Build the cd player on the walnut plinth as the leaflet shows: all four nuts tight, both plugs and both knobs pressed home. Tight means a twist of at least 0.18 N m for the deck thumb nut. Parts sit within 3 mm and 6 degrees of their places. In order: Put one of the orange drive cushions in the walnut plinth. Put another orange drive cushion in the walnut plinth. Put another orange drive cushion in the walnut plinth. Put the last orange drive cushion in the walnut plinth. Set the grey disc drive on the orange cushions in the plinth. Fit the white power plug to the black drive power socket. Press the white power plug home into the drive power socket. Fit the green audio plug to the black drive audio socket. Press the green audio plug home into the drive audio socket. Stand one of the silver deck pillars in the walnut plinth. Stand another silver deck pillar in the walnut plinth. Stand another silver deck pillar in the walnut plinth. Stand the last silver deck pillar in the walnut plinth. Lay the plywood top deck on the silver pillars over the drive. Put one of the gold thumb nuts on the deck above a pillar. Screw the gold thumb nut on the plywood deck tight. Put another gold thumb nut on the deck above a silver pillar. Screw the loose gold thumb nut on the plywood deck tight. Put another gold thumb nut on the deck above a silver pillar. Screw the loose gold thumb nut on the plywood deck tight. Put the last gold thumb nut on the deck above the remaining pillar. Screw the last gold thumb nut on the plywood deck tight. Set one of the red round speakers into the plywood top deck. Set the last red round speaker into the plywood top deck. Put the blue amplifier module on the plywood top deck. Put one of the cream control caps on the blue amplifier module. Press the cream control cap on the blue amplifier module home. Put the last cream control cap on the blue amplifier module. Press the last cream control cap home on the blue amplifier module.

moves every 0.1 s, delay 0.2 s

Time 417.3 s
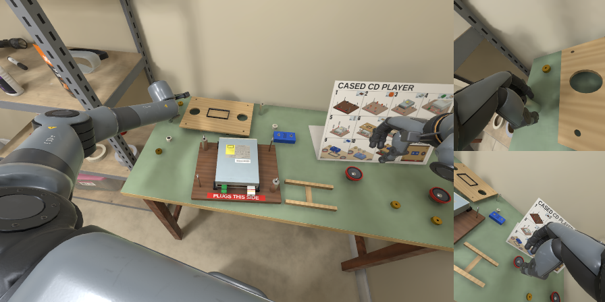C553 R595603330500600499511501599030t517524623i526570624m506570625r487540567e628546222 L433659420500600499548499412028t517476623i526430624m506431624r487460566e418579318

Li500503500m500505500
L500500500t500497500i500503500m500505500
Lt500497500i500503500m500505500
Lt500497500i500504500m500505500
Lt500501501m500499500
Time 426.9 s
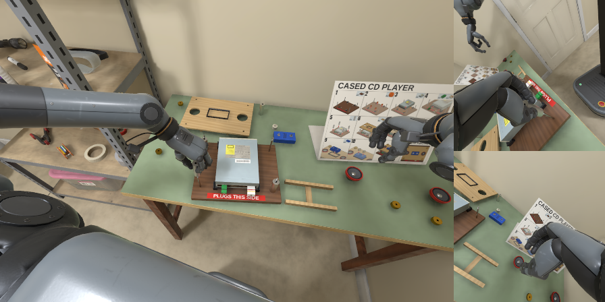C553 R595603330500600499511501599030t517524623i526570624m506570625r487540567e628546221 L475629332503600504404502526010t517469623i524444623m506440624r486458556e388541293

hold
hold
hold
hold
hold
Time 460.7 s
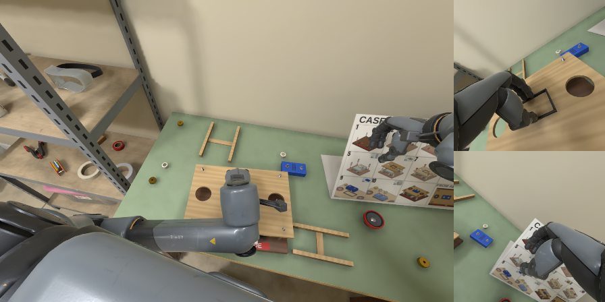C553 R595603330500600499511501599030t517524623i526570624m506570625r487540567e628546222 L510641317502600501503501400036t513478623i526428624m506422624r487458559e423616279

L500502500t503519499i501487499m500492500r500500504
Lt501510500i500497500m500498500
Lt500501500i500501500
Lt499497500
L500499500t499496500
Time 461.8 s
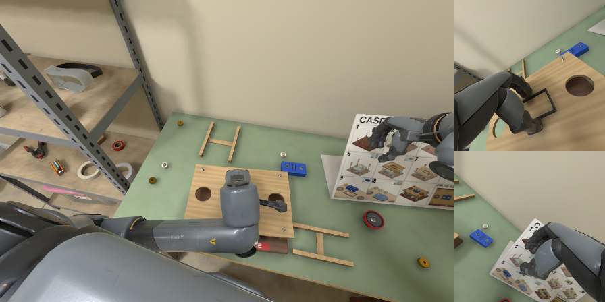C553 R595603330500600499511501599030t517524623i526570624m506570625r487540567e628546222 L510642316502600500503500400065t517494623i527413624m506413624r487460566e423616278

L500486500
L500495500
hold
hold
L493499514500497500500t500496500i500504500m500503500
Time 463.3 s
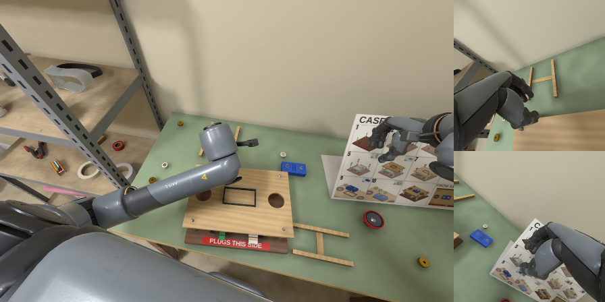C553 R595603330500600499511501599030t517524623i526570624m506570625r487540567e628546222 L490636351502600500530500405028t518474623i526429624m506428624r487460566e420612286

L472510541500490501500
L472512540501490501500t500503500i500499500
L471515539501490500500
L471516538501491500500e502493512
L470516537500492501500e502492514
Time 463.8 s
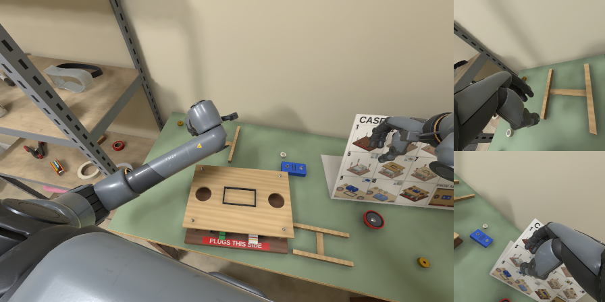C553 R595603330500600499511501599030t517524623i526570624m506570625r487540567e628546222 L475641374501600500548500412037t517480624i526426625m506426625r487460567e420609291

L470516537500494501500e504492514
L471516538501496500500e505491514
L472515539501499500500e505489516
L473512539500503500500
L477509535500506500500
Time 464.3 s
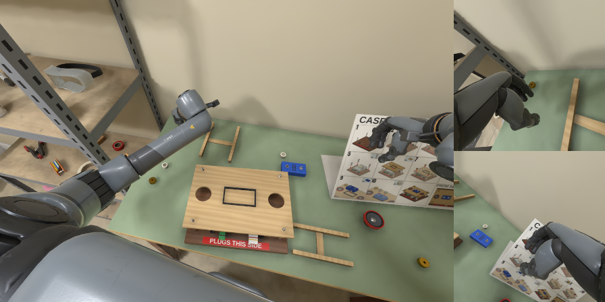C553 R595603330500600499511501599030t517524623i526570624m506570625r487540567e628546222 L458650395501600500560499420038t517481623i526426625m506426625r487460567e422605299

L483506529501508501500
L491503516501506501500
L497501505
hold
hold
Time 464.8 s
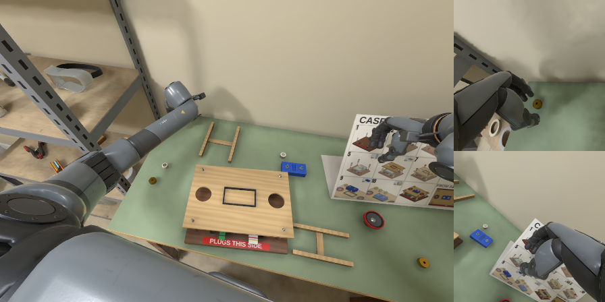C553 R595603330500600499511501599030t517524623i526570624m506570625r487540567e628547222 L447654411500600499553499415038t517481623i526426625m506426625r487460567e425599306

hold
hold
L499510506
L497520511
L497523508
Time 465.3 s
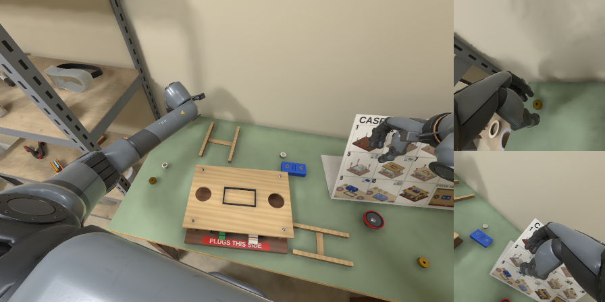C553 R595603330500600499511501599030t517524623i526570624m506570625r487540567e628547222 L447655412500600500552500415038t517481623i526426625m506426625r487460567e425600306

L499521503
L500512500
hold
hold
L499500500
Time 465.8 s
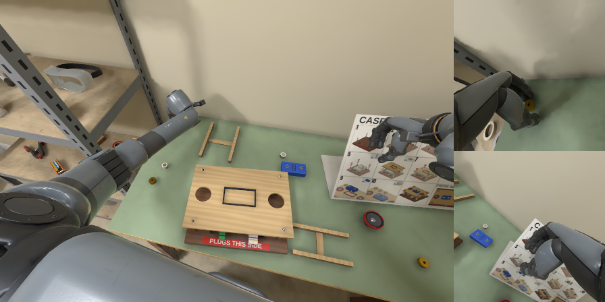C553 R595603330500600499511501599030t517524623i526570624m506570625r487540567e628547222 L446664415500600500552500415038t517481623i526426625m506426625r487460567e430600308

hold
hold
L500502500
L500503500
hold
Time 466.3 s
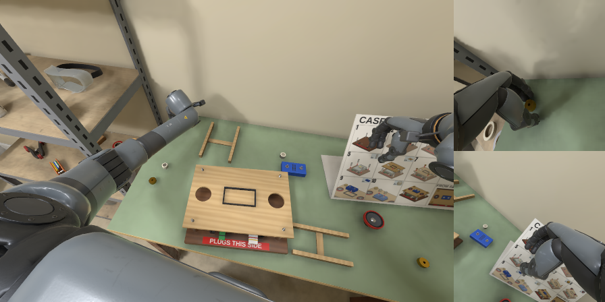C553 R595603330500600499511501599030t517524623i526570624m506570625r487540567e628547222 L446664415500600500552500415038t517481623i526426625m506426625r487460567e430600308

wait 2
L499500500t500495500i499505500m500505500
L498498500
Lt500495500i499506500m500505500
Lt500496500i499506500m500505500
Lt500497500i499506500m500505500
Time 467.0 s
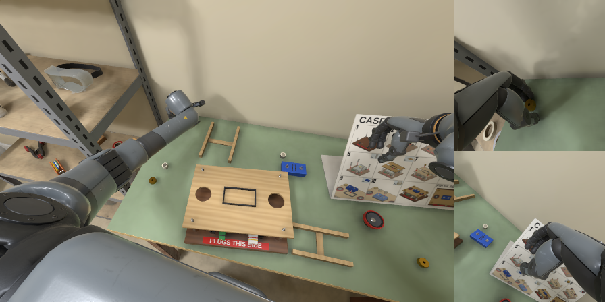C553 R595603330500600499511501599030t517524623i526570624m506570625r487540567e628547222 L446664415500600500552500415032t517478623i526429625m506429625r487460567e430600308

L500500500t500497500i499506500m500505500
Lt500496500i499506500m500505500
Li499506500m500505500
Lt500501500i500501500m500503500
L500501500t501494499i500503499m500502499r500500499
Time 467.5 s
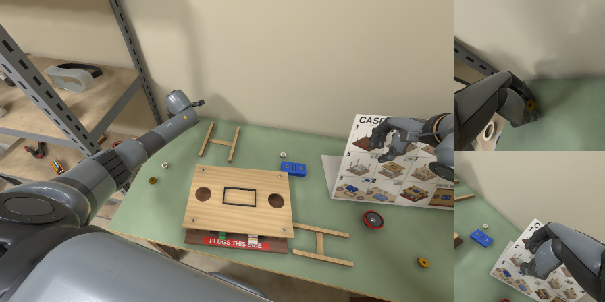C553 R595603330500600499511501599030t517524623i526570624m506570625r487540567e628547222 L446664415500600500552500415020t517473624i525437625m506436625r487460567e430600309

Lt501487497i500505498m500504498r500500497
Lt502482495i499508497m500506497
Lt502484495r500500497
Lt502484495i499509497m500508496r500500497
L501498499m500508497r500500497
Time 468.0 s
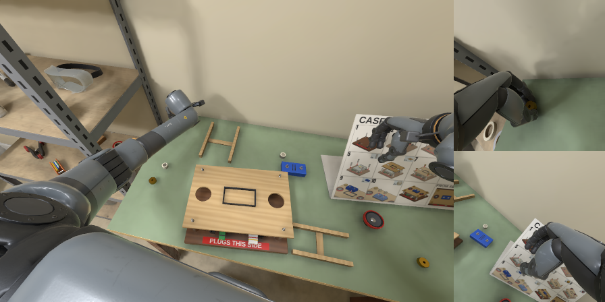C553 R595603330500600499511501599030t517524623i526570624m506570625r487540567e628547222 L446665415500600500552500415016t517472623i525440625m506438625r487460564e431600309

L505487497500501500500r500500497
L512475494500503500500r500500497
L525475486500507500500
L536480479500510500500r500499497e488504491
L542485475500511500500e491504492
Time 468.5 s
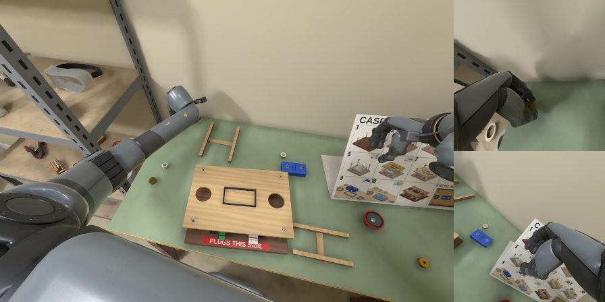C553 R595603330500600499511501599030t517524623i526570624m506570625r487540567e628547222 L450658413500600500549500413016t517471623i525440625m506438625r487459560e428600307

L543486474500512500500
L543486474499513499500r500499499
L543487474499513499500
L542487473499512500500
L541487473500512500500
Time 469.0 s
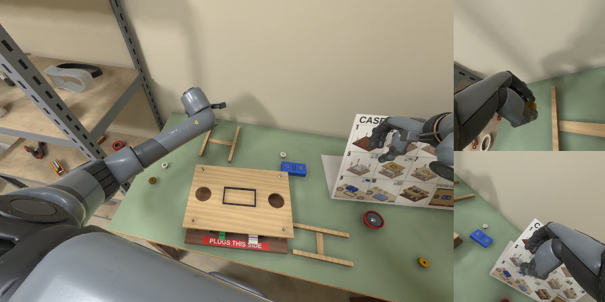C553 R595603330500600499511501599030t517524623i526570624m506570625r487540567e628546222 L472650399500600500529500404016t517471623i525440625m506438625r487458557e424603303

L536488476500512500500
L528491480499510500500e501500501
L516495489
L505498497500502499500
hold
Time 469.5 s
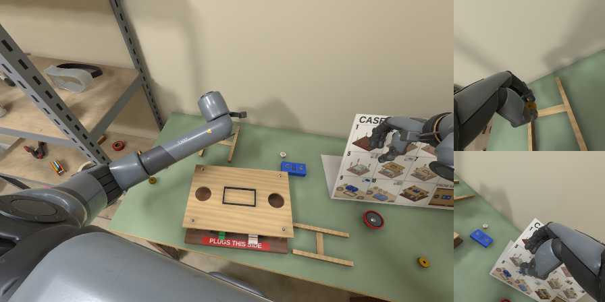C553 R595603330500600499511501599030t517524623i526570624m506570625r487540567e628546222 L491644387500600500509500400016t517471623i525440625m506438625r486458557e426605302

hold
hold
hold
B497500505
B489500519
L498500499 B478499538
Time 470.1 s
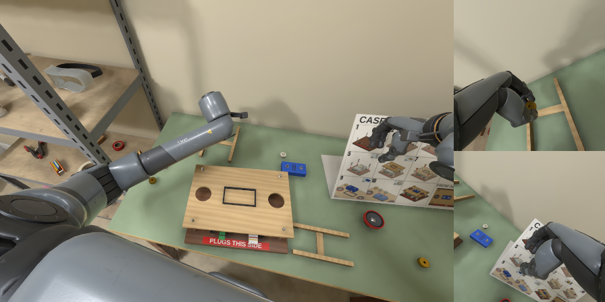C553 R595603330500600499511501599030t517524623i526570624m506570625r487540567e628546222 L492644387500600500508500400016t517471623i525440625m506438625r486458557e426604302

R496498498 L496499497500499500500 B470498553
B467498556
B472499546
R502500500 B481499529
L505501502 B493500512
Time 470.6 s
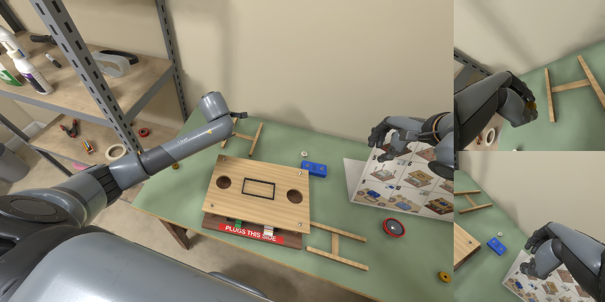C553 R595603330500600499510501599030t517524623i526570624m506570625r487540567e628547222 L491644387500600500509500400016t517471623i525440625m506438625r486458557e426604302

R507504503 L506502503 B500500511
B502500522
R498500501 L498501501 B501500532
B500500525
L497498499
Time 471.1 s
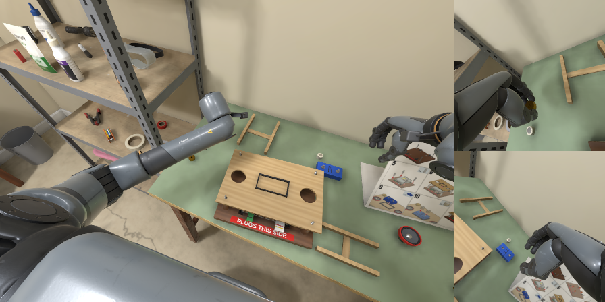C553 R595604330500600499511501599030t517524623i526570624m506570625r487540567e626546222 L491644387500600500509500400016t517471623i525440625m506438625r487458557e425604301

R502500498 L502498499
hold
hold
hold
hold
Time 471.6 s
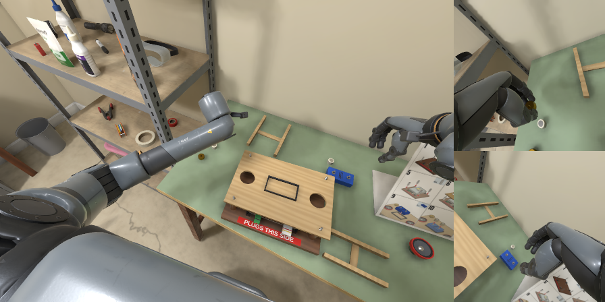C553 R595603330500600499511501599030t517524623i526570624m506570625r487540567e627546222 L492644387500600500509500400016t517471623i525440625m506438625r486458557e426605302

hold
hold
hold
L502499498500501500500
L510498488500504500500
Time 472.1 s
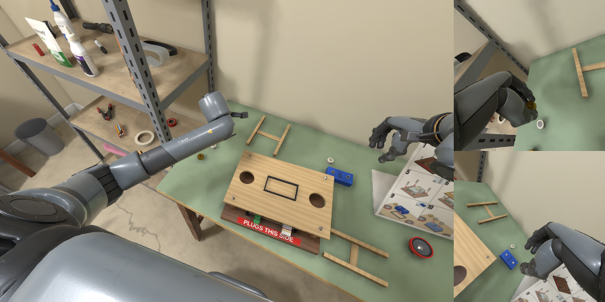C553 R595603330500600499511501599030t517524623i526570624m506570625r487540567e628546222 L492644387500600500509500400016t517471623i525440625m506438625r486458557e426604302

L520496477500508500500
L527492469500512500500
L530489464500514500500
L529487462500514500500
L527486462500514500500e499501498
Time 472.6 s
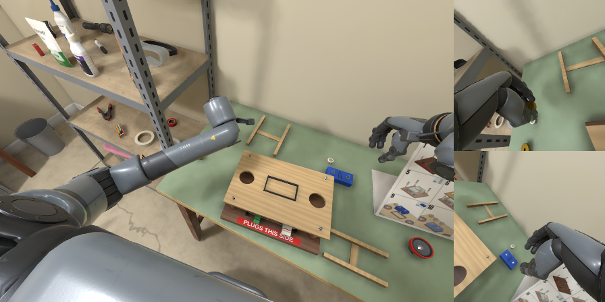C553 R595603330500600499511501599030t517524623i526570624m506570625r487540567e628546222 L499642378500600500498500400016t517471623i525440625m506438625r487458557e426606300

L526485463500514500500e499500500
L525485463499514500500e502500501
L523488467499513499500
L518492474500510500500t502485496m500509496
L510496485500506500500
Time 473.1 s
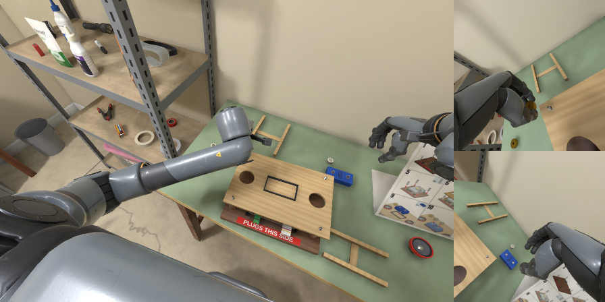C553 R595603330500600499511501599030t517524623i526570624m506570625r487540567e628546222 L514635358500600500472500404016t517471623i525440625m506438625r486458557e426607299

hold
L500500500
hold
hold
hold
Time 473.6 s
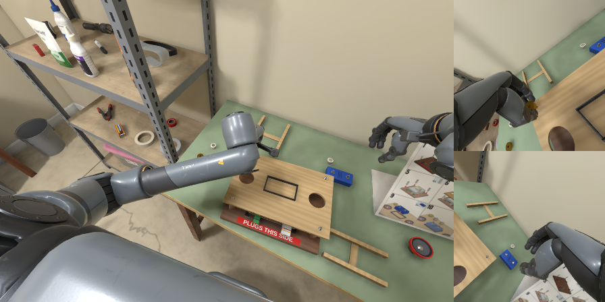C553 R595603330500600499511501599030t517524623i526570624m506570625r487540567e628546222 L519632351500600500462500407016t517472623i525440625m506438624r486458557e427607298

L501508506
L502516512501500499500
L501514510
L499509506
L499505503
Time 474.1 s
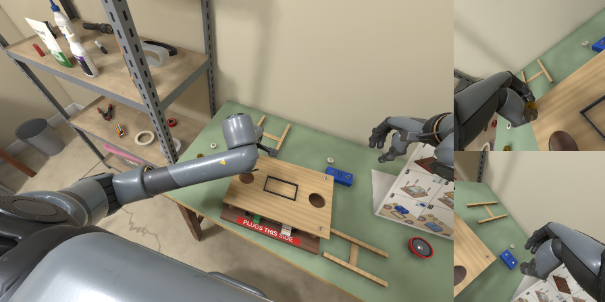C553 R595603330500600499511501599030t517524623i526570624m506570625r487540567e628546222 L520637354501600501462501407016t517472623i525440625m506438624r487458557e427608298

L499504502
L500504500
L500505500
hold
L499504500
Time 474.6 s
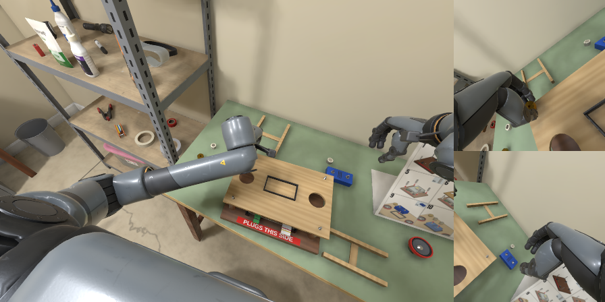C553 R595603330500600499511501599030t517524623i526570624m506570625r487540567e628547222 L520639356501600502462502407016t517472623i525440625m506438624r486458557e427608298

hold
hold
L500503501
hold
L499503501
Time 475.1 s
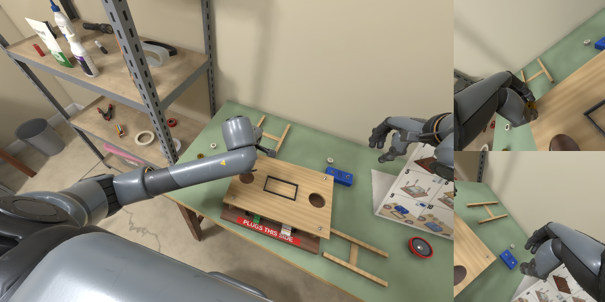C553 R595603330500600499511501599030t517524623i526570624m506570625r487540567e628547222 L520639356501600502462502407016t517472623i525440625m506438624r486458557e427608298

L498503501
L497503500
L497503499
L498504498t500484496i500507498m500507498
L499504498
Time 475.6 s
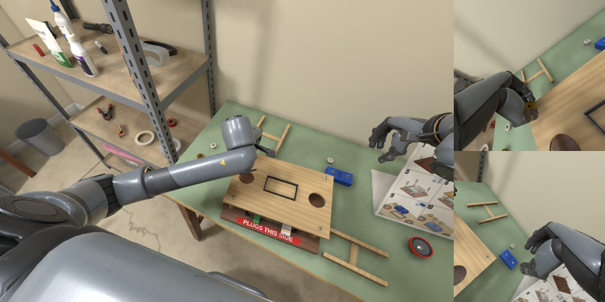C553 R595603330500600499511501599030t517524623i526570624m506570625r487540567e628546222 L520639356501600501462502407016t517472623i525440624m506438624r486458557e427608298

L501501499
L502499499
L502499500
L502500502
L501500502
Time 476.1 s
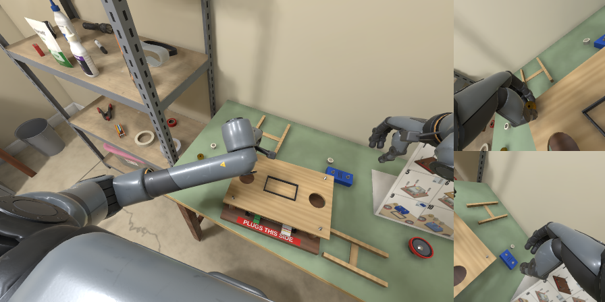C553 R595603330500600499511501599030t517524623i526570624m506570625r487540567e628546222 L520640355501600501462501407016t516471623i525440625m506437625r486458557e427608297

L500500502
R501500500
L500500500
hold
hold
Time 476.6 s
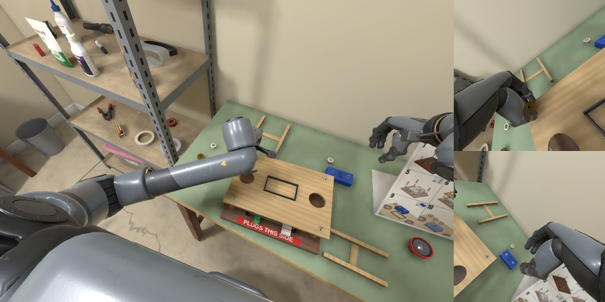C553 R596603330500600499511501599030t517524623i526570624m506570625r487540567e628546222 L520640355501600501462501407016t516472624i525441625m506438625r487458557e428608298

L500504500t503483495m500508496
R499500500 L500507500
L500506500
hold
hold
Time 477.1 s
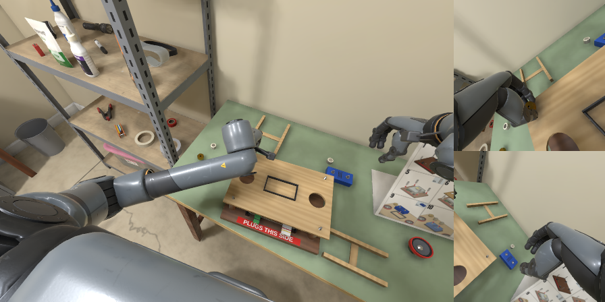C553 R595603330500600499511501599030t517524623i526570624m506570625r487540567e628546222 L520641355501600501462502407016t516472624i525441624m506438624r486458557e427609297

R501501501 L498502500499521501500t503481494m500508497
L497502500499542501500t503479494i500507498m500509497e469473516
L497501500499550500500
L497501501499551500500i499509497
L498502502499550500500
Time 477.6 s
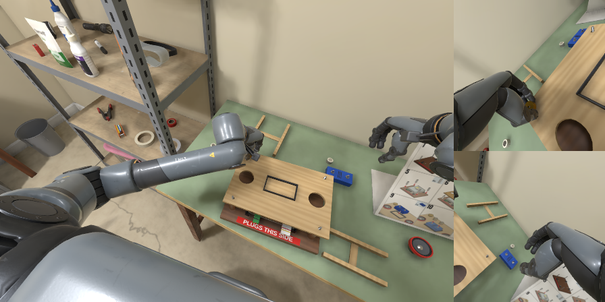C553 R595603330500600499511501599030t517524623i526570624m506570625r487540567e628546222 L519641355500600501429500429015t517471623i525440625m506438624r486458557e421603300

L498502502499550500500t501481494
L498502503499551500500e515477524
L499502503499551499500t500482494i499508497m500508497
L500501503499551499500
L500501503500551499500
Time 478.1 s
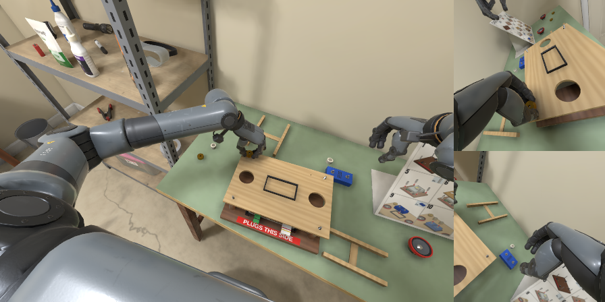C553 R595603330500600499511501599030t517524623i526570624m506570625r487540567e628547222 L519642355499600500401499514015t518471624i525440625m506439624r486458557e419586314

L501501503500551500500t499481494i499509497
L502501503500551500500t499481494i499510497m500509496
L503501502500551500500
L504501502500551500500
L504500502499551500500
